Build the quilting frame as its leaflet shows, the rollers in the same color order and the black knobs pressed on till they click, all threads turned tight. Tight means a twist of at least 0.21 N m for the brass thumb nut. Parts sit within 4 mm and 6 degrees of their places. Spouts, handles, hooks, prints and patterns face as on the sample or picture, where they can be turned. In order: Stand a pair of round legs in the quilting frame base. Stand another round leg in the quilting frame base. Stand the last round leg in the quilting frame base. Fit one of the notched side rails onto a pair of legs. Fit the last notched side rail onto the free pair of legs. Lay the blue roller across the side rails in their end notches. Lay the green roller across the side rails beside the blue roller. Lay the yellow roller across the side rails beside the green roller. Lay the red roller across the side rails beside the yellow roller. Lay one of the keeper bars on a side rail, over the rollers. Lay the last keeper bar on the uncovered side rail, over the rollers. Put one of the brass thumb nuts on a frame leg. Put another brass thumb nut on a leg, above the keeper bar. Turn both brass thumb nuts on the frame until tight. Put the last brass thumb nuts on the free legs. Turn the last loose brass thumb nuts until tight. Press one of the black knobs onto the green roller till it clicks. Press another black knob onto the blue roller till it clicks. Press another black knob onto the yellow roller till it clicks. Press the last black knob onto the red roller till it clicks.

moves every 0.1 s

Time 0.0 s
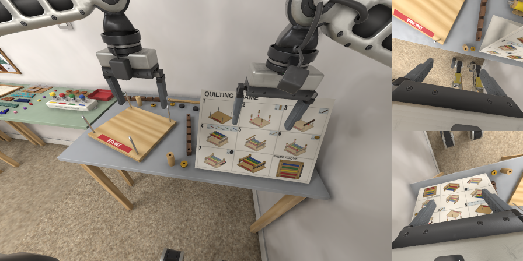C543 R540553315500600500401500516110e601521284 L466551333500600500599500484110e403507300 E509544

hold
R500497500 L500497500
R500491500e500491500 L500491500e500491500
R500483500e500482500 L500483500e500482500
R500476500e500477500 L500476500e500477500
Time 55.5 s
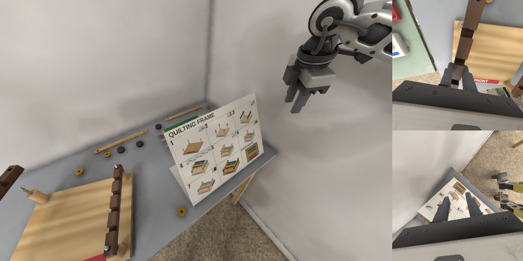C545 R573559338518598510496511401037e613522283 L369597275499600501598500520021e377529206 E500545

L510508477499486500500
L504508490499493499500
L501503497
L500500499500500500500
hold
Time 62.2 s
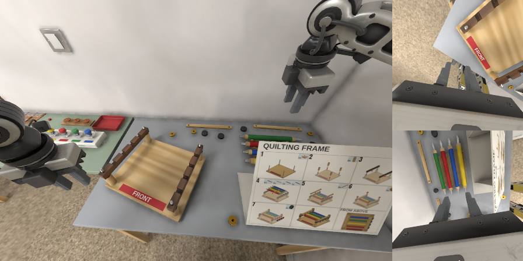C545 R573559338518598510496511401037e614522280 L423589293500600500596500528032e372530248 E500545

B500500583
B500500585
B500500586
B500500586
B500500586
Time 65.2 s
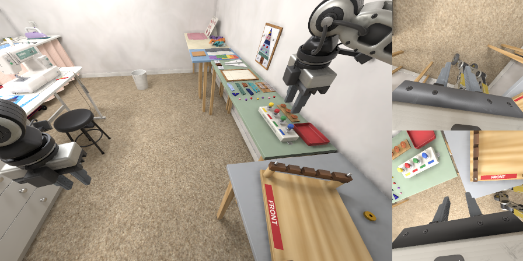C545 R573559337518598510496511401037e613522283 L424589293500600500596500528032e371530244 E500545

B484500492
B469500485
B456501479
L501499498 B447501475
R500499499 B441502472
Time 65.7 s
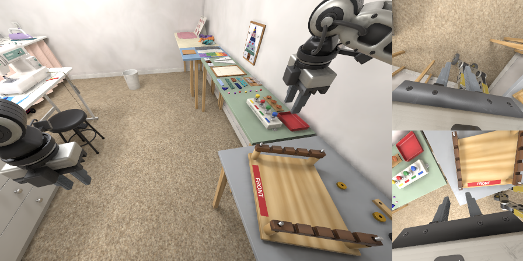C545 R573559337518598510496511401037e612522287 L424589293500600500596500528032e371530246 E500545

B440502471
B443501473
B450501476
B461501481
L499501501 B474501487
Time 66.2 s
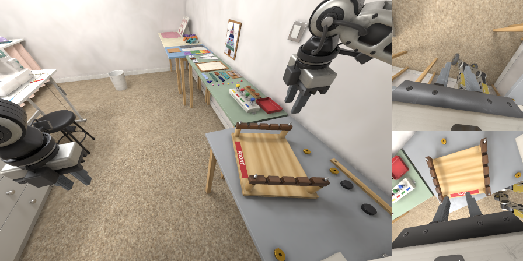C545 R573559338518598510496511401037e613522285 L424589293499600500596500528032e371530246 E500545

B488500494
B499500493
B506500484
B508500470
R501500500 B510499457
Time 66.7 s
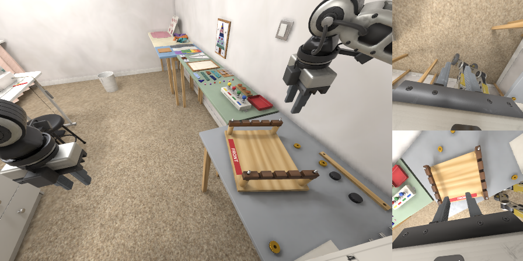C545 R573559337518598510496511401037e612522284 L424589293500600500596500528032e371530242 E500545

L501499500 B513499446
B515499437
R501501500 L501500502500501500500 B516499431
B517499426
B518499425
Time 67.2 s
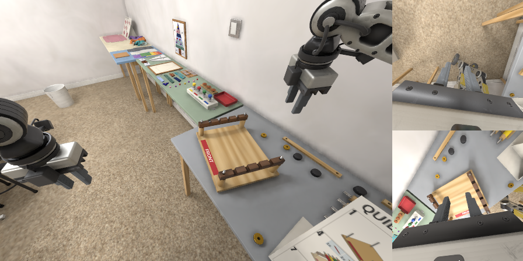C545 R573559337518598510496511401037e611522285 L424589294500600500596500527032e371530240 E500545

B518499426
B517499430
B515499436
B513499445
L499500499 B511499456
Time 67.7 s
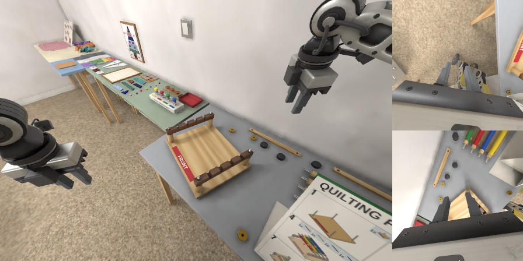C545 R573559337518598510496511401037e612522284 L424589293500600500596500527032e371530242 E500545

R499500501 B508499469
B504500482
hold
R498499499 L499500499500499500500
hold
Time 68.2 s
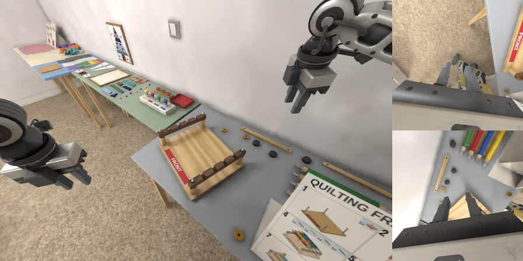C545 R573559338518598510496511401037e613522283 L424589293499600500596500528032e371530245 E500545

L500500500
hold
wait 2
R500504500e500504500 L500504500e500504500
R500512500e500512500 L500512500e500512500
R500519500e500519500 L500518500e500519500
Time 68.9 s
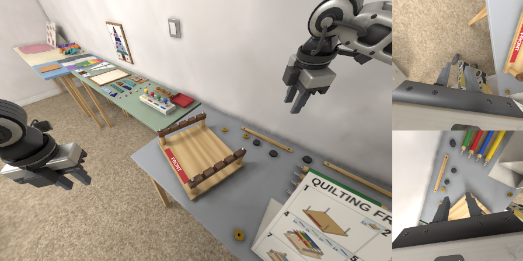C545 R573559338518598510496511401037e613523283 L424589293499600500596501528032e371530244 E500545

R500520500e500521500 L500520500e500521500
R500516500e500517500 L500516500e500517500
R500509500e500509500 L500509500e500510500
hold
R500500500
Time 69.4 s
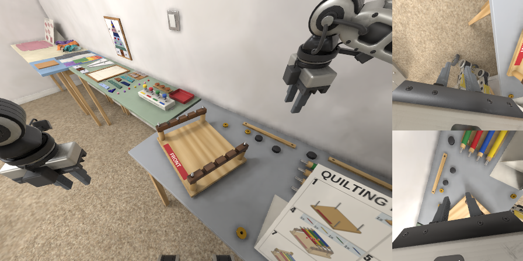C545 R573559338518598510496511401037e613522283 L424589293499600500596501528032e371530244 E500545

hold
hold
R508506493498490500500
R517512485495478499500
R525517478493468499500
R529520475492462500500
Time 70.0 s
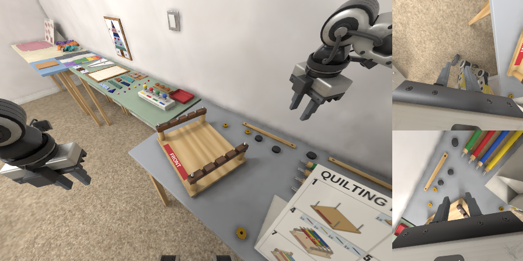C545 R579563332516598509524505403037e618525276 L424589293500600500596500528032e371530244 E500545

R531522473492460500500
R531522472493459500500
R531522472493458500500
R531522472493458500500
R531522472494458500500
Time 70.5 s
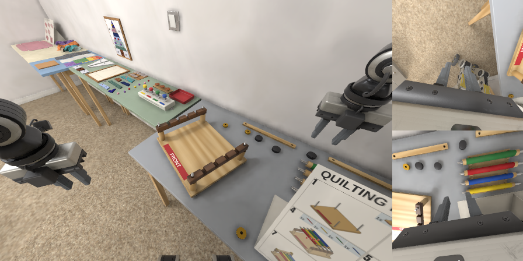C545 R596575317510599506585494447037e628529253 L424589293500600500596500528032e371530244 E500545

R531522473495458501500
R531521473495458501500
R531521472495458501500
R531522472496458502500
R531522473496458502500
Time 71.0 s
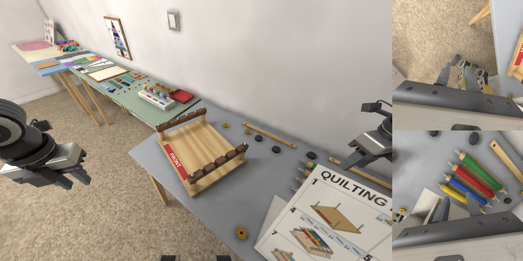C545 R613587301504600503597495522037e631529231 L424589293500600500596500528032e371530244 E500545

R530521473497458502500e498498470
R529521474498460502500e497500473
R522521480499469502500
R515520487499480501500
R507513494499490500500
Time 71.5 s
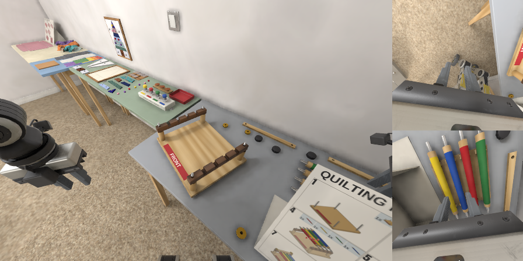C545 R625599290500600500567500574037e629528219 L424589293499600500596500528032e371530244 E500545

hold
R500500500500499500500
hold
hold
R500511501
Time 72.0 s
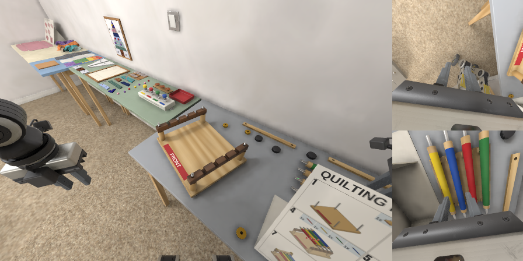C545 R626600289500600500564500577037e629528219 L424589293499600500596501528032e371530244 E500545

R500524501
R500536500
R500542500
R500541500
R499536500
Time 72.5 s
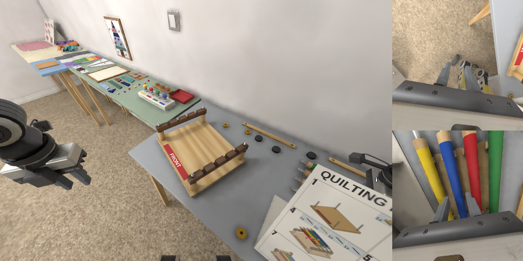C545 R626618289500600500564500577037e630529227 L424589293499600500596500528032e371530244 E500545

R500527500
R500517500
R500508500
hold
hold
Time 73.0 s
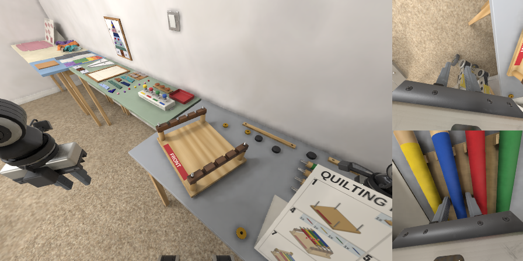C545 R626627289500600500564500577037e631530231 L424589293499600500596500528032e371530244 E500545

R500500500
R500500500500500500462
hold
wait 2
R500498500
R500485500
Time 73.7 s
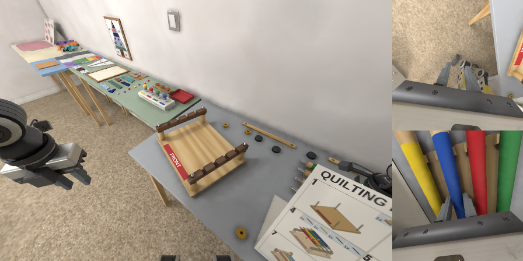C545 R626627289500600500564500577025e631530231 L424589293499600500596501528032e371530244 E500545

R500469500
R500454500e499496476
R499446501e497499476
R495444503500501500500
R489446507
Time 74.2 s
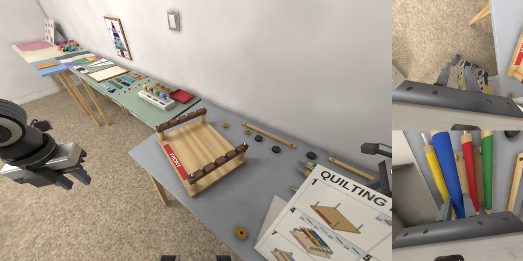C545 R625603290500600500565500576025e629528221 L424589293499600500596501528032e371530244 E500545

R477458516500502500500
R463472525500503500500
R455487530499504500500
R452496532500504500500
R451500532500504500500
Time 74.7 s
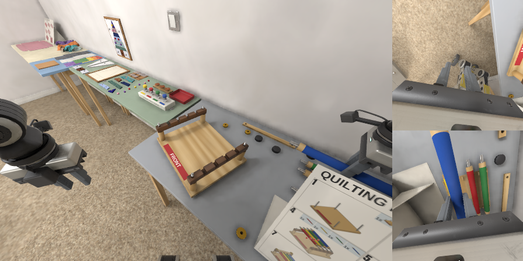C545 R606590303501600500569500572025e631529235 L424589293499600500596501528032e371530244 E500545

R451500532500504500500
R452500532500504501500
R452500532501504501500e486503552
R452499532501504500500e481501552
R452499533500504500500
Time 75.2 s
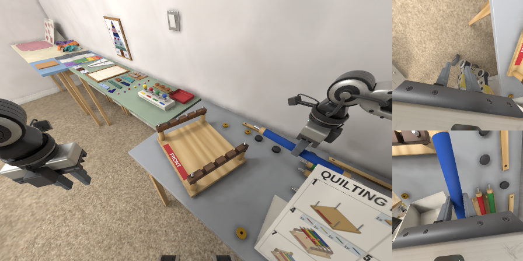C545 R580589321500600500574500567025e625532264 L424589293499600500596501528032e371530244 E500545

R451500532500504500500
R451500532501504500500
R451499532501504500500
R452499532500504501500
R452499532500504501500
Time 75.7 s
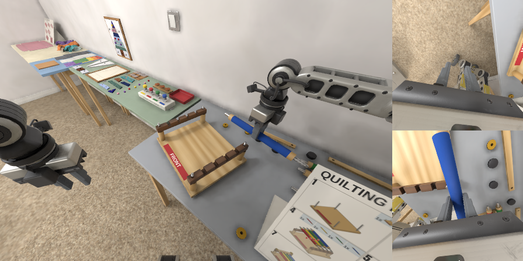C545 R554590338500600499579500561025e606534290 L424589293499600500596501528032e371530244 E500545

R452500532501504500500
R451499532501504500500
R452500532501504500500
R454507531501503500500
R460515528501503500500
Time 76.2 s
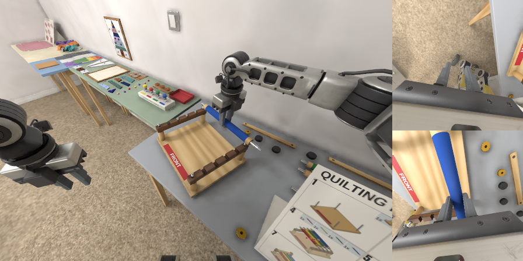C545 R528591356500600499584500554025e579535306 L424589293499600500596501528032e371530244 E500545

R474523518
R489526508
R499518503
hold
hold
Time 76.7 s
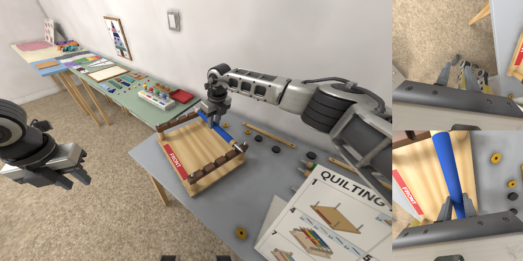C545 R521600361500600500585500553025e569539308 L424589293499600500596501528032e371530244 E500545

hold
R501508499
R500516499
R500518499500501501500
R500512499
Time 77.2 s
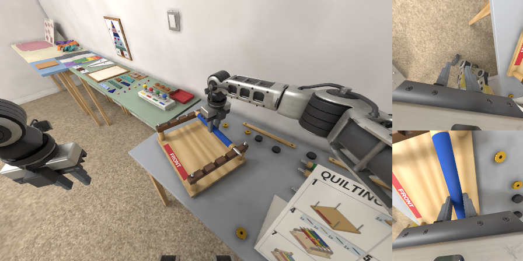C545 R521606360500600500585500553025e569542307 L424589293499600500596501528032e371530244 E500545

R501506500500500500500
hold
hold
hold
R500500500500500500514
hold
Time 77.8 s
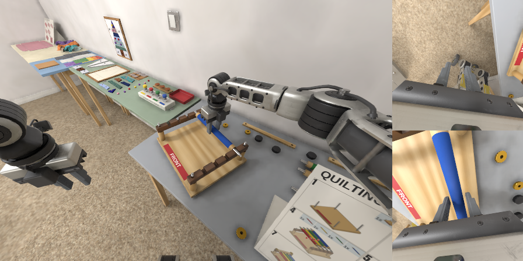C545 R521607360500600500585500553039e569543307 L424589293499600500596501528032e371530244 E500545

hold
hold
R500492500
R502478499
R514474494500499500500
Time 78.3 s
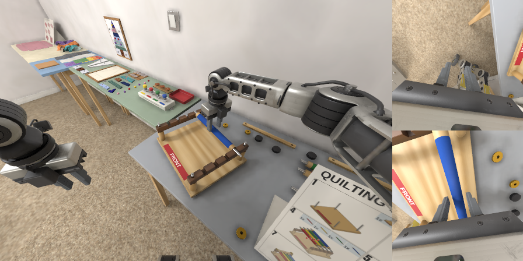C545 R522601360500600500585500553039e570541307 L424589293500600500596500528032e371530244 E500545

R534483485500497500500
R549493480500496500500e552492485
R554498478500496500500
R554500477499496500500
R554500477499496500500
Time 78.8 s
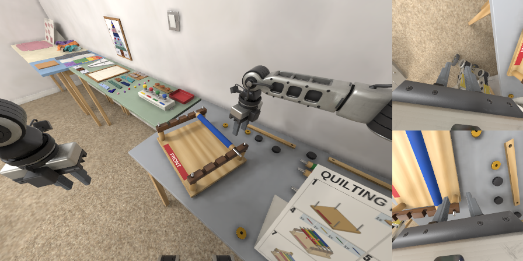C545 R548598349500600500581500559039e595537298 L424589293500600500596500528032e371530244 E500545

R554500477499496500500
R554500477500497500500
R554499477500497500500
R554499477499496500500
R554500478499496500500
